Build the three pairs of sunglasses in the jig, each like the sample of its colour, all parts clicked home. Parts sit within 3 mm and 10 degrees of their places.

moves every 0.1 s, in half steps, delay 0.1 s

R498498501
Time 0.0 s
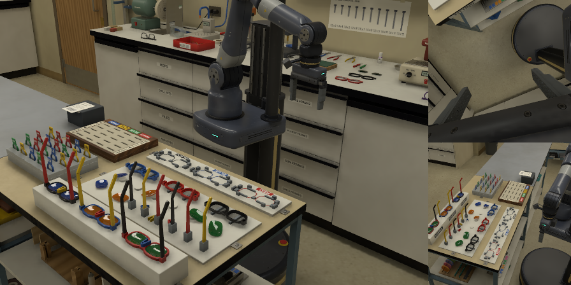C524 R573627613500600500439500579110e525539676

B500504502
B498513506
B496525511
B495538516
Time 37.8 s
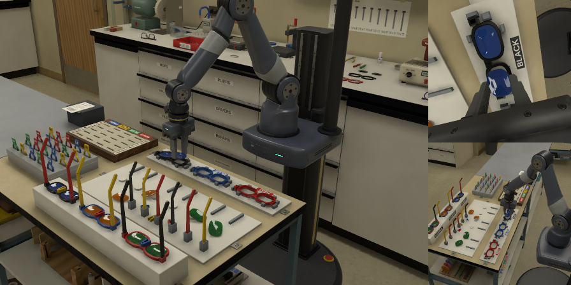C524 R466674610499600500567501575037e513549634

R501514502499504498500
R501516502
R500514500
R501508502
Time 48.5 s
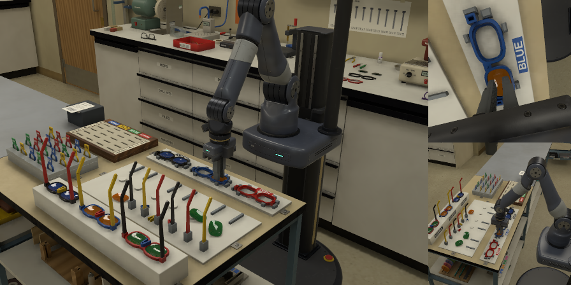C524 R500679578499600500565501576013e528550616

R488470450505494509500
R478482411509492516500
R473494386511490519500
R472496382510490521500
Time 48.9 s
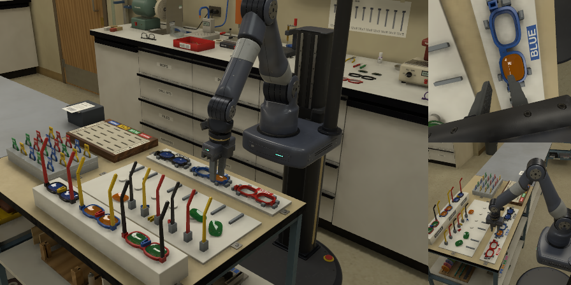C524 R498674567493600504562501579035e531551612

R473496380511490522500
R472496382513488521500
R473496383511488519500
R475496392511490519500
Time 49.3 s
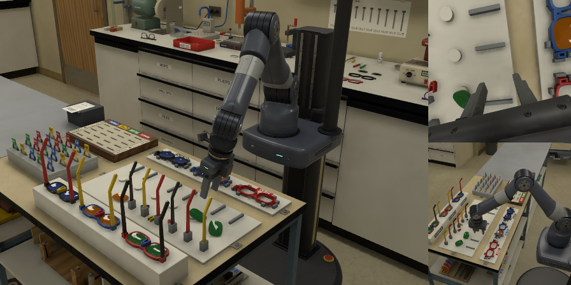C524 R492673541477597512555502584048e531564595

R482496421509492513500
R486498451505496509500
R493496480
hold
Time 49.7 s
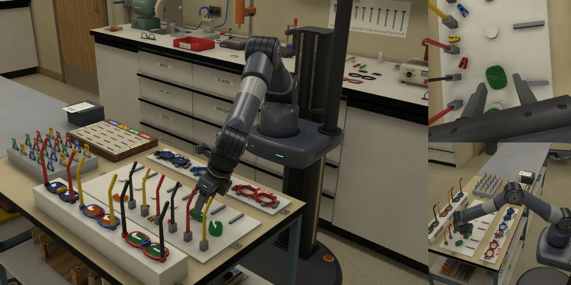C524 R488673523466592518550501586048e532578583

hold
hold
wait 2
R498498504500498500500
hold
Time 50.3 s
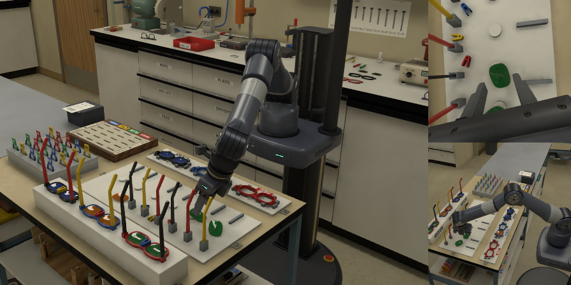C524 R488673522466592518550502587048e532579582

hold
hold
R495512507
R492524509
R489528509
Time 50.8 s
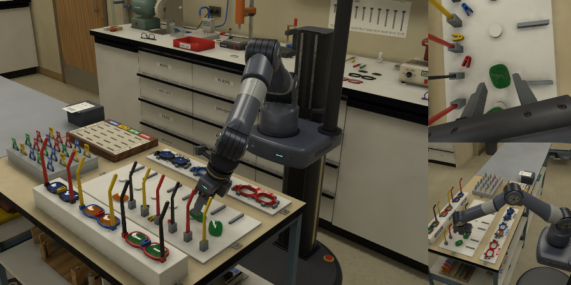C524 R487674522466592517549502587048e532579582

R491522508
R494514505
R498506504499500498485
hold
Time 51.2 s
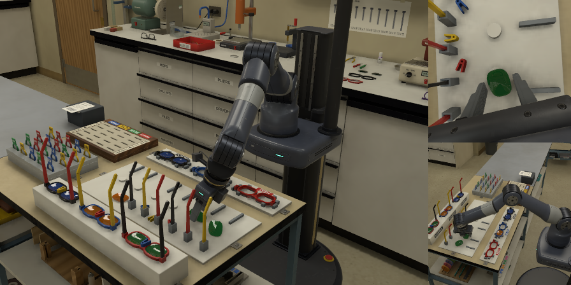C524 R485679524466592518549502587048e530581582

R500498503
hold
R501496502
R507486502500500500494
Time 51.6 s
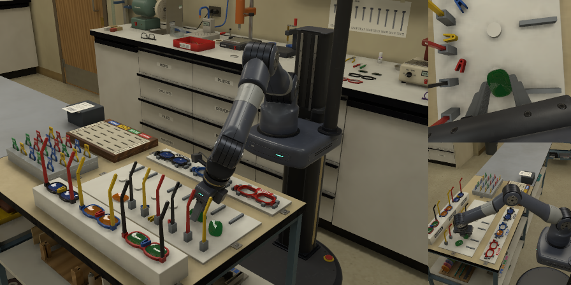C524 R485679524466593517549502587037e530581582

R520476504499502498500
R550478521493506492500
R581484538488510486500
R600490551487512482500
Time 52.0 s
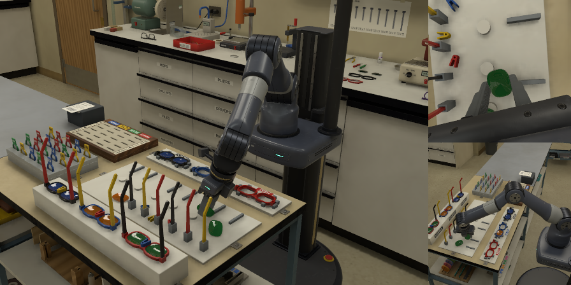C524 R493676526470594515552503585037e533577584

R607494556486514478500
R608496557486514478500
R608496557486514478500
R607496556487514479500
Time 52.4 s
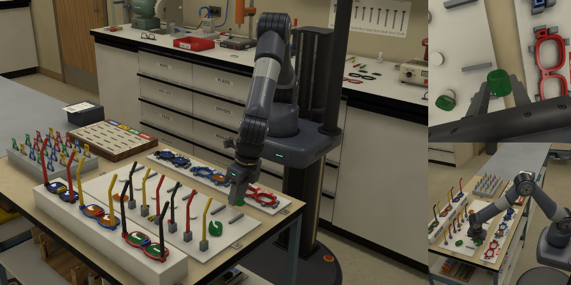C524 R516675538486599507561503580037e540562593

R593496549490512479500
R570496538491508484500
R541496523495504491500
R518498511498502494500
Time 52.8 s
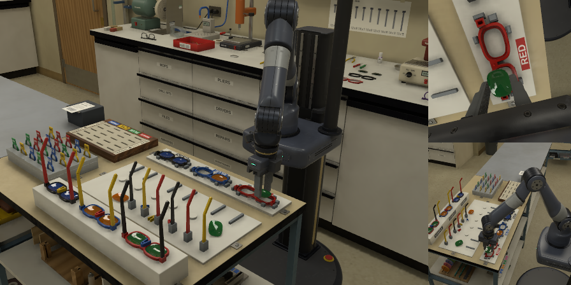C524 R534674547498600500567501575037e546553602

R504500505
hold
hold
R498506501501498502500
R498512501501496502500
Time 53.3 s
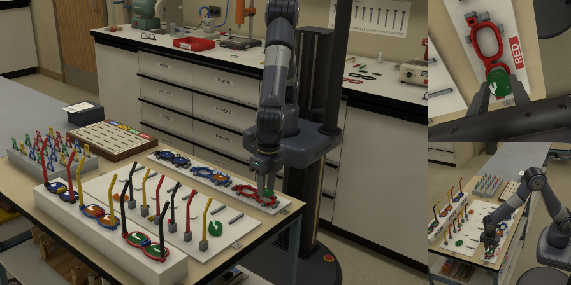C524 R535674547500600499567500574037e547553603

R498516501501496502500
R498514501
R498508501
R500502503500500500510
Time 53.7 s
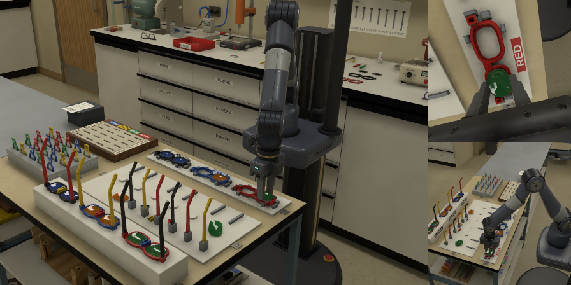C524 R535678547499600501565500576037e547554601

R500500503500500500507
hold
hold
hold
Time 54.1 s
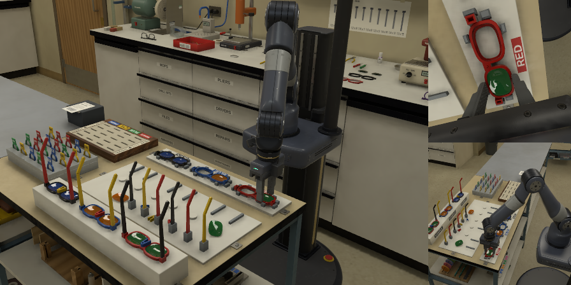C524 R535678547499600501565500576044e546555600

R500494503
R500490503500500500469
hold
hold
R500498500499500498500
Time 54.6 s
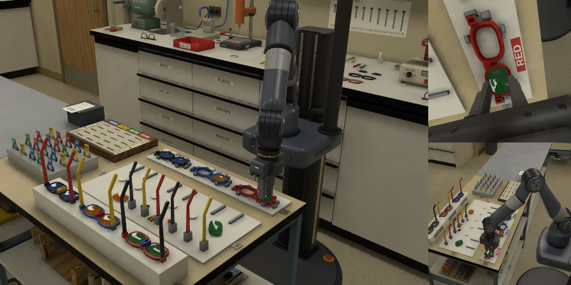C524 R535677547499600501565500576026e547554601

R500500500
R498506501
R500512503
R500508503
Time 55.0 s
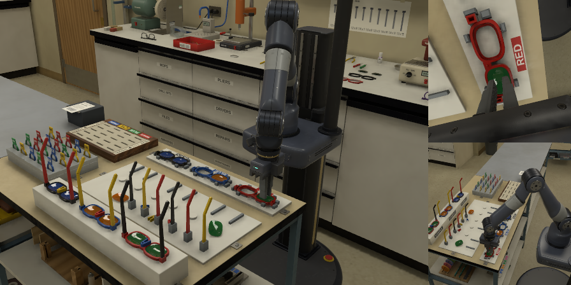C524 R535678547500600500565500576013e546555601

R500502503
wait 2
R500514503
R500526503
R500530503500500500500
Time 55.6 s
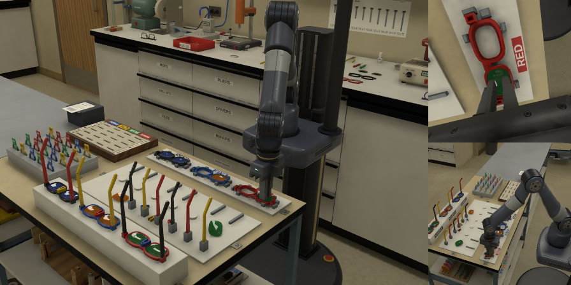C524 R535679547500600500565500576013e546555600

R500530503
R500522503
R500514503
R500512503
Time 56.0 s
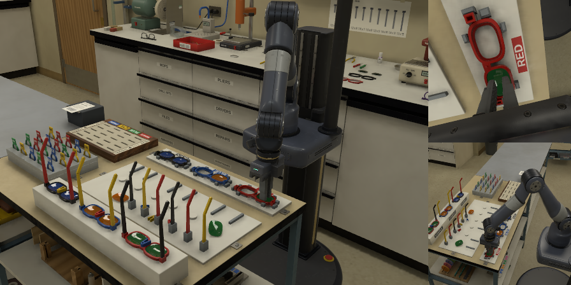C524 R535679547499600499565501576013e546555600

hold
hold
R500490503
R493472501500496500513
R461464489497476503500
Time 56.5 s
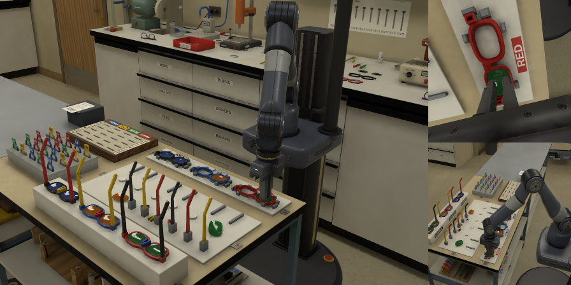C524 R535678547500600500565500576013e546555600

R427470476494454505500
R403476470494440508500
R393480468495434510500
R389480467496432511500
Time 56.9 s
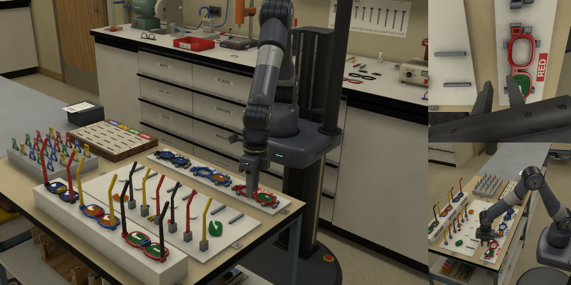C524 R522672543497600496540505591026e541554603

R390482465496432511500
R390482465496432514500
R392482467497432515500
R390480465497432515500
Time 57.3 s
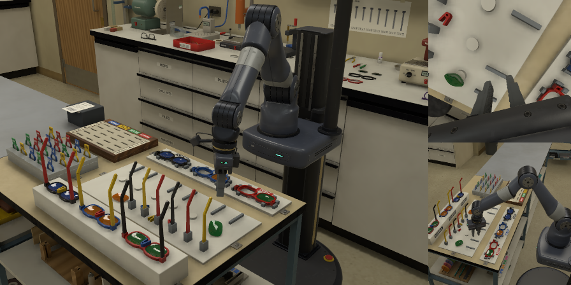C524 R498668535491599491490508599026e532558601

R392482467500432516500
R397482470500436516500
R410484472500444516500
R435488480501458513500
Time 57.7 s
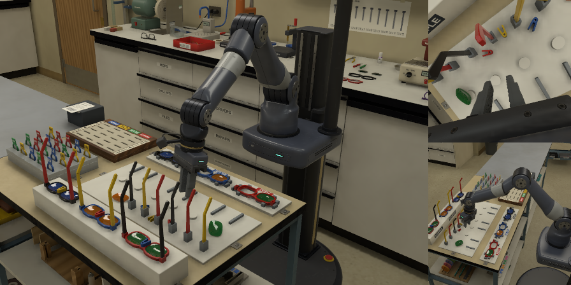C524 R474664527486598485443505582026e521565599

R461492489501474507500
R483494496500488503500
R494498500
R500498500498500501500
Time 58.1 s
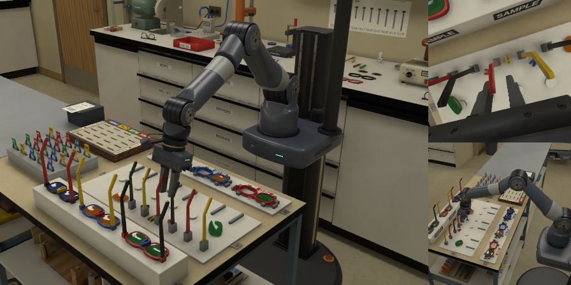C524 R464662524484597483426500567026e517570597

hold
hold
hold
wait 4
R489504491
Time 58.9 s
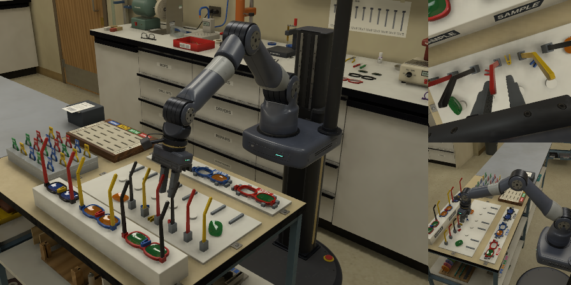C524 R464662524484597482426500567026e517570597

R478508477
R475508474
R479504479
R487502488
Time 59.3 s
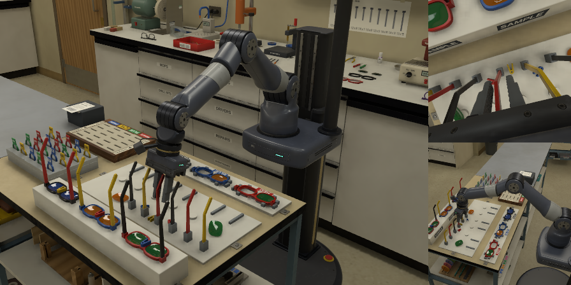C524 R460664519484597482426500567026e514575594

R492502494500500500500
hold
hold
hold
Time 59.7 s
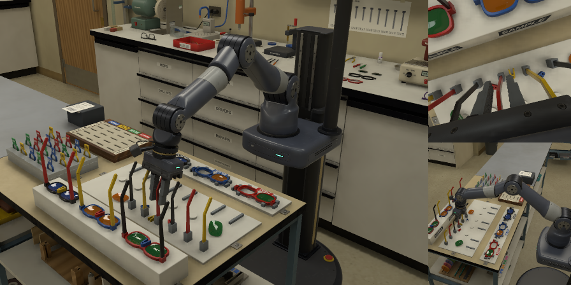C524 R458664517484597482426500567026e513578593

R501498502500500500474
hold
hold
R500498503
hold
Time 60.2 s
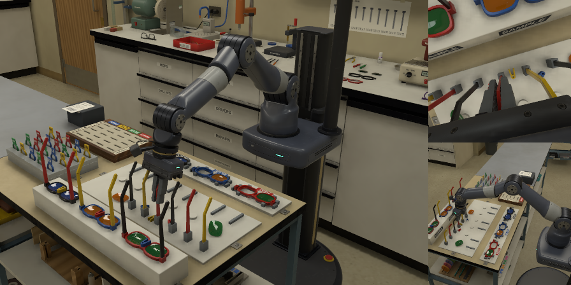C524 R458664517484597483426500567005e513578593

hold
R500492503
R501480502
R503466503
